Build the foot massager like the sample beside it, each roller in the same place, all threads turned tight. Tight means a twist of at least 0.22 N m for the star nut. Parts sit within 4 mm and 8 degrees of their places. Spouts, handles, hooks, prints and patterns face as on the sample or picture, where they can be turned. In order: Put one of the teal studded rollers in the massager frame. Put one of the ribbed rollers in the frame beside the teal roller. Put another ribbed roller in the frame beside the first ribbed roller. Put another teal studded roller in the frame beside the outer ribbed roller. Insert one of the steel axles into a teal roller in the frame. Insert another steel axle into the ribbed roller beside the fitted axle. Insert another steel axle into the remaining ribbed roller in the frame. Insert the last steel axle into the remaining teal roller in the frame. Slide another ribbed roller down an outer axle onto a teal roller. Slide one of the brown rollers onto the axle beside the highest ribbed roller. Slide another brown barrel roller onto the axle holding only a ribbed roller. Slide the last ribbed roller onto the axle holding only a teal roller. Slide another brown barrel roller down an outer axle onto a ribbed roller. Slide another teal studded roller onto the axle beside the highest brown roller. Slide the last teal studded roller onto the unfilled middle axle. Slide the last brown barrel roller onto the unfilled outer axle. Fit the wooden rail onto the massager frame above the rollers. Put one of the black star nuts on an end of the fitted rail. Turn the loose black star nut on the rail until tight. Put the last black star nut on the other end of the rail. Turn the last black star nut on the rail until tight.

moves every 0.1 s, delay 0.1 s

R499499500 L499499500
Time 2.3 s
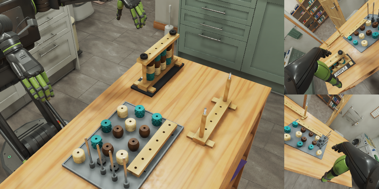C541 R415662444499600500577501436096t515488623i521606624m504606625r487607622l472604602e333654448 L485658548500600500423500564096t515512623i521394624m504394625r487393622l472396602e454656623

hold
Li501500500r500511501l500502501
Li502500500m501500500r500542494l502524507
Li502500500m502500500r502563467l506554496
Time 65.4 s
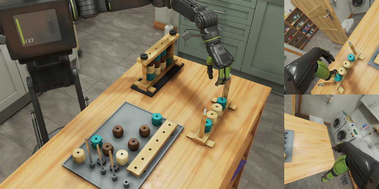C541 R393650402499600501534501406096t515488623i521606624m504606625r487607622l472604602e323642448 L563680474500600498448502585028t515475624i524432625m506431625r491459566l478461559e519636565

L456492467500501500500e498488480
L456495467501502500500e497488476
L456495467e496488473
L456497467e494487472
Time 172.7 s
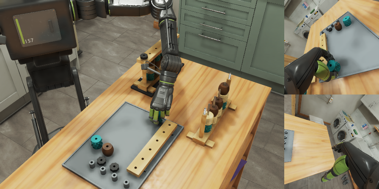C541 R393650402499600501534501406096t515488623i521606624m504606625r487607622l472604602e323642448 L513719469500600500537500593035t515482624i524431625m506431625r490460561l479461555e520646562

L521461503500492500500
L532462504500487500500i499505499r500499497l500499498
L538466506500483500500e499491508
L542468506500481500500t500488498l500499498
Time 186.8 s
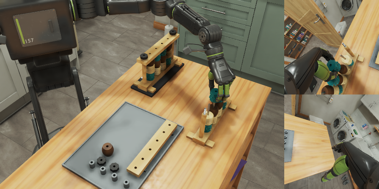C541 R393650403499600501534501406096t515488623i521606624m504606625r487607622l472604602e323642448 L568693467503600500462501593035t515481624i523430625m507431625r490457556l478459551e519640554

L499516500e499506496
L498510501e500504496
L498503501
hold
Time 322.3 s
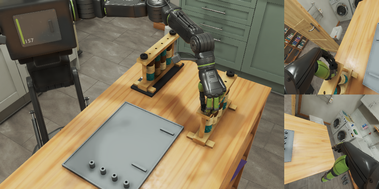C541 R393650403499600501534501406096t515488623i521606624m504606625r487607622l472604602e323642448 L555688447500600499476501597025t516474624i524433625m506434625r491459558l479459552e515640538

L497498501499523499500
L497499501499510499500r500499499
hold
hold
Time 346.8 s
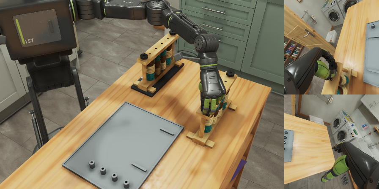C541 R393650403499600501534501406096t515488623i521606624m504606625r487607622l472604602e323642448 L554688447500600499497501600025t516474624i524435625m507433625r490458556l478459552e514643534

L498499501499514499500
hold
hold
L498498501500499500500t500487497i499506498m500507498
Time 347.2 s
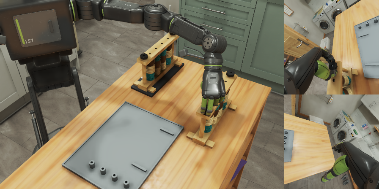C541 R393650403499600501534501406096t515488623i521606624m504606625r487607622l472604602e323642448 L554689447501600498510502600025t515474624i524435625m507434625r490457556l478458551e512644530

L498498501500497500500t500495499i500502499m500503499
L499498501500487500500t500501500i500499500m500499500e505495512
L499498501500476500500t500503500i500497500m500497500
L499498502500467500500t500504500i500495500m500495500
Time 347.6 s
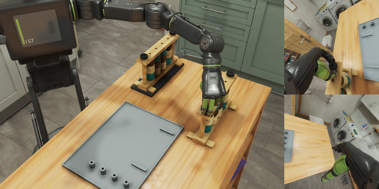C541 R393650402499600501534501406096t515488623i521606624m504606625r487607622l472604602e323642448 L554688447501600499496501600028t515476624i524434625m507432626r490457556l478458551e514643533

L498499501500463500500t500508500i500489500m500491500r500502503l500501501
L498499501499461500500t500505500i499490500m500493500r500502506l501502505
L498498500499460501500i499495500m500496500r500502506l500502504e497485496
L499498500500459501500r500500503l501502504
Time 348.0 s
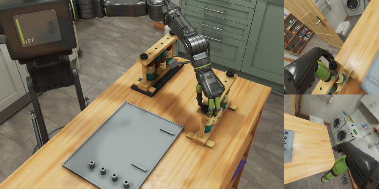C541 R393650403499600501534501406096t515488623i521606624m504606625r487607622l472604602e323642448 L554689447501600499446502584044t515482624i524423625m507424626r490460560l479460554e516638540

L499498500500456500500i500502500m500501500r500500502l501502503
L499499501500451500500r500500502
L499498501500448500500r500500502l500500502e479496457
L498498501500447501500r500500502
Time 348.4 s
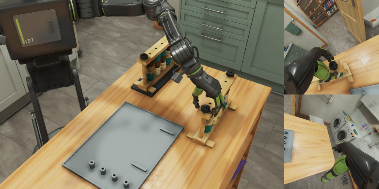C541 R393650402499600501534501406096t515488623i521606624m504606625r487607622l472604602e323642448 L555689447500600499405501532043t515483624i523424625m507424626r490460563l479462557e512633533

L498498501500453500500r500500502
L498499501500462500500r500500502l500499501
L497499502500476501500
hold
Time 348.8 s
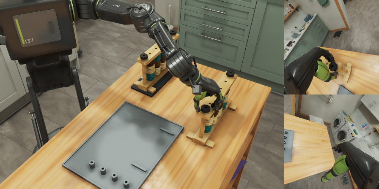C541 R393650402499600501535501406096t515488623i521606624m504606625r487607622l472604602e323642448 L555689447500600499404500471043t515483624i523424625m507424626r490460566l479461559e501635513

L498499503500498500500
hold
Lt500498500i500502500m500503500
Lt500495500i500505500m500506500
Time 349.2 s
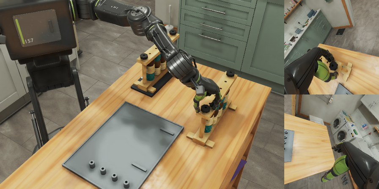C541 R393650403499600500534501406096t515488623i521606624m504606625r487607622l472604602e323642448 L555689447500600499406500466042t515482624i523425625m507425626r490460566l478461559e499637510

L498499501500499500500
Lt500496500i500505500m500506500
L498498501500500500500t500496500i500505500m500506500
L499498502t500496500i500505500m500506500
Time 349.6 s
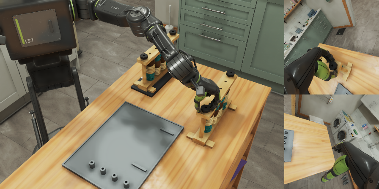C541 R393650402499600501534501406096t515488623i521606624m504606625r487607622l472604602e323642448 L555689447500600499406500465032t515477624i523430625m507431626r490460566l478461559e498637510

Lt500496500i500505500m500500499
Lt500499500i500501500m499503499
L498499501500501500500t500492498i500503499m499505498r500500499l500500499
L498499501500510500500t501487497i499505498m499508498r500500497l501500497
L498499502500523500500m500507498e521489527
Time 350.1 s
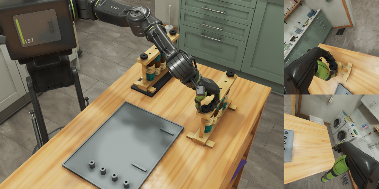C541 R393650403499600501534501406096t515488623i521606624m504606625r487607622l472604602e323642448 L555689447500600499406500466028t515476624i524433626m506434626r490460566l478461559e498637510

L499499502500536500500t501489498i499506499r500500497l501499497
L499499502500545500500r500500497
L498499501499551500500r500500497l500500498e525499544
L498499501499552500500t499487497i499507498m500507498r500500497l500500498
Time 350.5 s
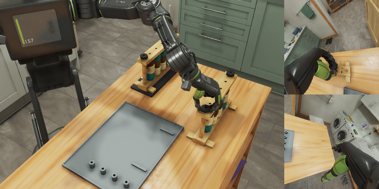C541 R393650403499600501534501406096t515488623i521606624m504606625r487607622l472604602e323642448 L555689447500600500401500514026t516475624i523433626m506434626r490460562l479460555e509633525

L497499501500549499500t499486496i499508497m500508497r500500497l500500498
L497499501500544499500t499485495i499509497m500509496l500499498
L498499501499541500500t500485496r500499498l500499498
L498499501499539500500
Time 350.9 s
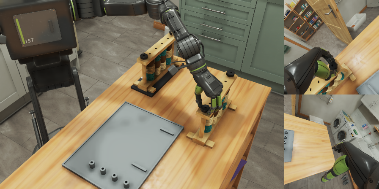C541 R393650403499600501534501406096t515488623i521606624m504606625r487607622l472604602e323642448 L554689447501600500434501575026t515474624i523433625m506434626r490460559l479460553e515636539

L498498501500539500500m500509497r500499498l500499499
L498498501500538500500t500487497i499507499m500507498r499499499l500499499
L498498501500535499500t500489498i499506499r499499499
L498499501499527499500t500490498m500506498r499499499
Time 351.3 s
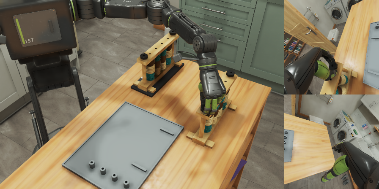C541 R393650403499600501534501406096t515488623i521606624m504606625r487607622l472604602e323642448 L554689447500600499491501600026t515475624i523434625m506434626r490459557l478458551e514643534

L498499501499514499500r500498499
Lt500488497
hold
hold
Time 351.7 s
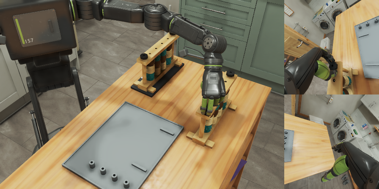C541 R393650402499600501534501406096t515488623i521606624m504606625r487607622l472604602e323642448 L554689447501600498510502600026t515475624i523434625m506435626r490457556l478458551e512644530

Lt500494499i500503499m500503499
L498498501501497500500t500499500i500501500m500501500
L498498501500487500500t500502500i500498500m500498500e506494511
L498499501500476500500t500504500i500496500m500496500
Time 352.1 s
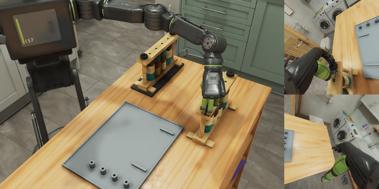C541 R393650403499600501534501406096t515488623i521606624m504606625r487607622l472604602e323642448 L554689446501600499506501600028t515477624i524434625m506434626r490457556l478458551e513642533

L498499502500467500500t500507500i500491500m500490500r500501502l500501501
L498497501499463500500r500502503l500502504
L498497501499461501500t500503500r500502506l501503504
L498498501499460501500r500501504l501501505
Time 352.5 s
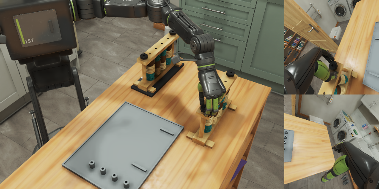C541 R393650403499600500535501406096t515488623i521606624m504606625r487607622l472604602e323642448 L554689447501600499465501594042t515483624i524426625m506426626r490458558l478459552e516639540

L499498500500459500500t500499500e493486488
L499498500500456500500r500500502l500500503
L499497501500451501500r500500502
L499498501500448501500r500500502l500500502e478494457
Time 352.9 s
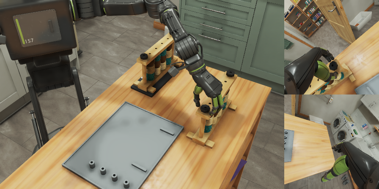C541 R393650403499600501534501406096t515488623i521606624m504606625r487607622l472604602e323642448 L554688447501600499418501557043t515483624i524424625m506424626r490459562l479461557e514633536

L499498501500447500500r500500502
L498497501500453500500r500500502
L497498501500462501500
L497499502500476501500r500501501
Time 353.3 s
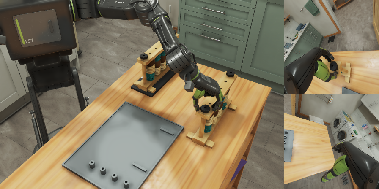C541 R393650402499600501534501406096t515488623i521606624m504606625r487607622l472604602e323642448 L555688447501600499401500488043t515482624i524424625m506424626r490459565l478461559e504633518

L497500502500490500500
hold
L499499503
hold
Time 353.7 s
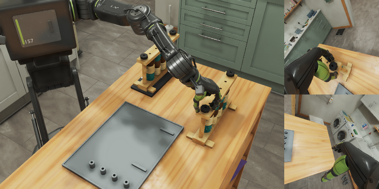C541 R393650403499600501535501406096t515488623i521606624m504606625r487607622l472604602e323642448 L554688447500600499406500467043t515482624i524424625m506424626r490460566l478461559e499636510

hold
L498499501500499500500t500495500i500505500m500506500
hold
Lt500495500i500505500m500506500
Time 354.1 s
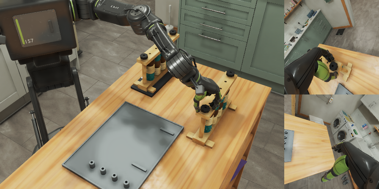C541 R393650402499600501534501406096t515488623i521606624m504606625r487607622l472604602e323642448 L554688447500600499406500466038t515480624i524427626m506427626r490460566l478461559e498636510

Lt500496500i500505500m500506500
Lt500496500i500505500m500506500
Lt500496500i500505500m500506500
Lt500501500i500506500m500501499
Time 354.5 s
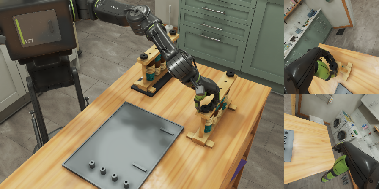C541 R393650403499600501534501406096t515488623i521606624m504606625r487607622l472604602e323642448 L554688447500600499406500466028t515476625i524433626m506433626r490460566l478461559e498636510

L498498501500503500500t500495499i500502499m500504498
L498498501500514500500t501487497i499504498m500506497r500499498l501500498
L498498502500526500500t501483496i499506498m500508497r500500497e522489529
L499498502500539500500m500509497r500500497l501500497
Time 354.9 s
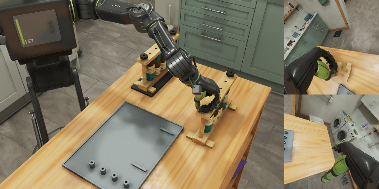C541 R393650402499600501535501406096t515488623i521606624m504606625r487607622l472604602e323642448 L554688447500600499402500479026t515475624i524434625m506434626r490459565l479461558e501635513

L499498502500548499500i499507498r500500497
L498499501500552499500t500483496i499508498m499510497r500500497l501500498e523501543
L498499501500551500500t500483495r500500497l500500498
L498499501500547500500r500500497l500500498
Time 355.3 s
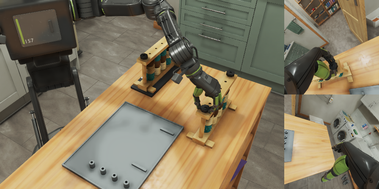C541 R393650403499600501534501406096t515488623i521606624m504606625r487607622l472604602e323642448 L554688447501600500411501546025t516474624i524434625m506434626r490460561l479461555e512632532

L499499501499543500500m500510496l500500498
L499498501499541500500t499484496r500499497l500499498
L499498501499540500500
L498498501500539499500
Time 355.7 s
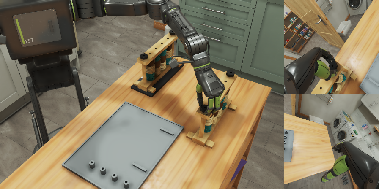C541 R393650403499600501534501406096t515488623i521606624m504606625r487607622l472604602e323642448 L554688447500600499462501593025t516474624i524435625m506434626r490459557l479460552e516639540

L498498501500537499500t499483495r499499499l500499499
L499498501500534499500
L498498501499523499500
L498498501499510499500r500498499l500499499
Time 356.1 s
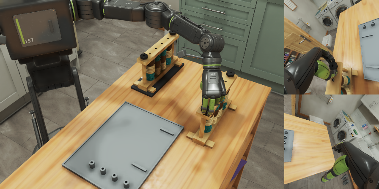C541 R393650402499600501534501406096t515488623i521606624m504606625r487607622l472604602e323642448 L554688447500600498505502600025t516475624i524435625m506434626r490458557l478459551e514642533

hold
hold
L498498501
hold
hold
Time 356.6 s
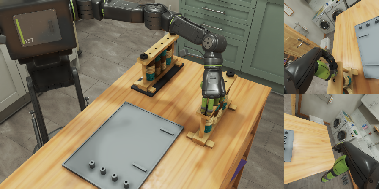C541 R393650403499600501534501406096t515488623i521606624m504606625r487607622l472604602e323642448 L554688447501600498509502600025t516475624i524435625m506434626r490457556l478458551e512643530

L498497501
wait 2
L498497501500500500500t499489497i499505499m500506498
L498497501500497500500t500497500i500501500m500501500
L498497501500487500500t500501500i500499500m500498500
L498497501500476500500t500503500i500496500m500496500
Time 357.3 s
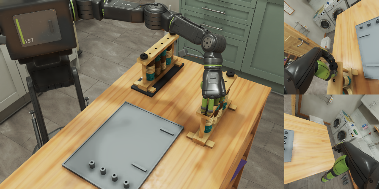C541 R393650402499600501534501406096t515488623i521606624m504606625r487607622l472604602e323642448 L554688447501600498505502600027t516476625i524435626m506434626r490457556l478458551e513643531

L498498502500468500500t500506500i500492500m500492500r500501501l500500501
L498499502500463500500t500508500i500490500m500491500r500502504l500502503
L498499501499461501500t500504500i500493500m500494500r500501503l501503504
L498499500499460501500i500497500r500501506l501501503e497486496
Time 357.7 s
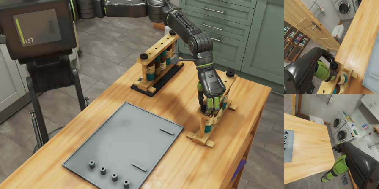C541 R393650403499600501534501406096t515488623i521606624m504606625r487607622l472604602e323642448 L554688447501600499458501591043t515483625i524425626m506425626r490458558l478459553e516640540

L499499500500460501500l501502503
L499498500500456500500m500500499r500500502l501502503
L499498501500451500500r500500502l501501503
L499498501500448500500r500500502e479494457
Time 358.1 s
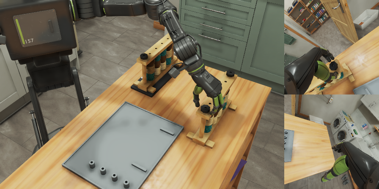C541 R393650403499600501534501406096t515488623i521606624m504606625r487607622l472604602e323642448 L554688447501600499409501541044t515483624i524424626m506424625r490459563l479462557e513634533

L499499501500447501500
L498499501500453501500r500500502l500500501
L497500501500462501500l500500501
L497499502500476500500r500501501
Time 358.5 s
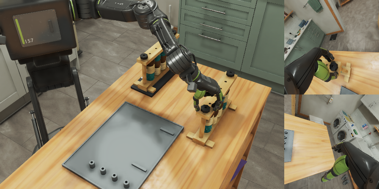C541 R393650402499600501534501406096t515488623i521606624m504606625r487607622l472604602e323642448 L555688446500600499403500475044t515483624i524424626m506424625r490459565l479462559e501635514

L497499502501490500500l500499501
hold
hold
hold
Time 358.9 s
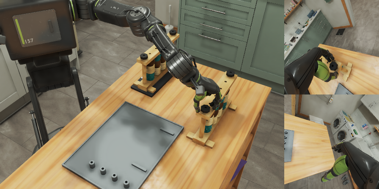C541 R393650403499600501535501406096t515488623i521606624m504606625r487607622l472604602e323642448 L554688447500600499406500467044t515483624i524424626m506424625r490460566l479461560e498637509

hold
L498499502
L499500502
hold
hold
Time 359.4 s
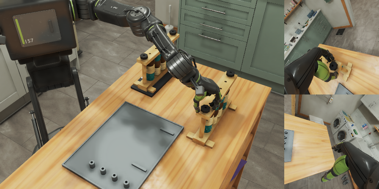C541 R393650402499600501534501406096t515488623i521606624m504606625r487607622l472604602e323642448 L555688447500600500406500467044t515483624i524424626m506424625r490460566l479461560e498637510

hold
L498498502499499500500t500495500i500506500m500505500
hold
Lt500495500i500506500
Lt500496500i500506500m500504500
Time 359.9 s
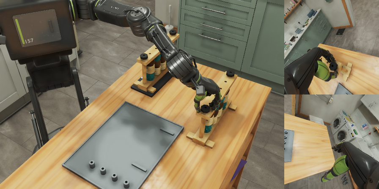C541 R393650402499600501534501406096t515488623i521606624m504606625r487607622l472604602e323642448 L555688447500600499406500466037t515479625i524428626m506428625r490460566l479461560e498637510

Lt499496500i500506500m500504500
Lt499496500i500506500m500504500
Lt500500499i499501499m500504500
L498499502500503500500i499501499m500505500
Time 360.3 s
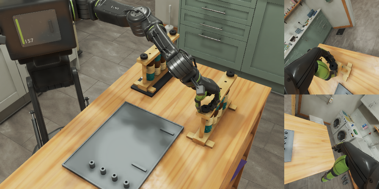C541 R393650402499600501534501406096t515488623i521606624m504606625r487607622l472604602e323642448 L555688447500600499406499466029t515476625i524433626m506432625r490460566l479461560e498637510

L498500502500514500500t500495499i499505499m500501500
L498500502500527500500t500488498i499508499m500502499r500500498l500500498e523490530
L498500501500540500500t500485497i499509498m500504498r500500497
L498502501500548499500i499509498r500500497l501500497
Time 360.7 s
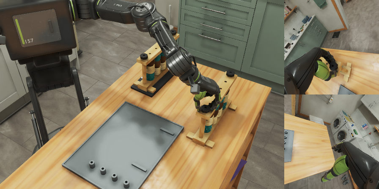C541 R393650402499600501535501406096t515488623i521606624m504606625r487607622l472604602e323642448 L555688447500600499401500485027t515476624i524434626m506433625r490460565l479461559e504634517

L498502501500544499500t500486497i499511497m500505498r500500497
L498502501500535500500t500484497i499512497m500506498r500500497l501499498
L498502501500520500500t499483496r500500497l501500498
Lr500500497l500500498
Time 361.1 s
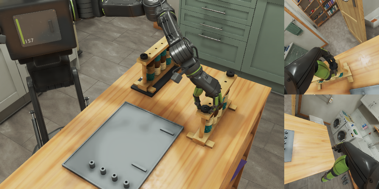C541 R393650403499600501534501406096t515488623i521606624m504606625r487607622l472604602e323642448 L554688447501600499412501548025t518474624i525434626m505434625r490460561l479460556e514635535

Lt497484496m500508497l500500498
Lr500499497l500500498
Lt498481494i497512496m500510496l500499498
Lt499473490i497516494m500514494
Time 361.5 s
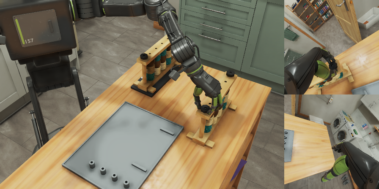C541 R393650402499600501534501406096t515488623i521606624m504606625r487607622l472604602e323642448 L554688447501600499414502551024t517473624i525435626m505433625r490460558l479460553e514635535

Lt499472489i497517494m500515494r499499499l500499499
L500502502501507500500t499472489l500499499e500499501
L500501502501516500500r499499499
L500501502500523500500
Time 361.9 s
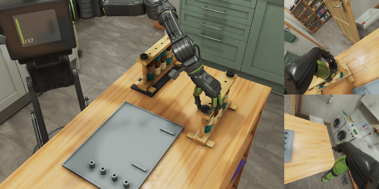C541 R392650403499600501535501406096t515488623i521606624m504606625r487607622l472604602e323642448 L554689447501600499418501557023t517472624i525436626m505433625r490459557l478459552e514635536

L500502502500527500500
L500501501500525500500t497472490m501514494r500498500
L500501501500520500500
L499501501500512500500t494472489
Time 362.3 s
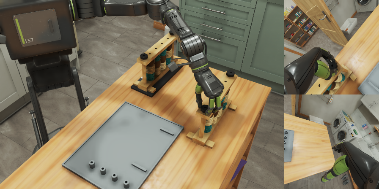C541 R393650403499600501534501406096t515488623i521606624m504606625r487607622l472604602e323642448 L554689447501600498443502582022t520472624i525436626m505435625r490457556l478458551e516637540

hold
Lt492472489
hold
L500501501500501500500
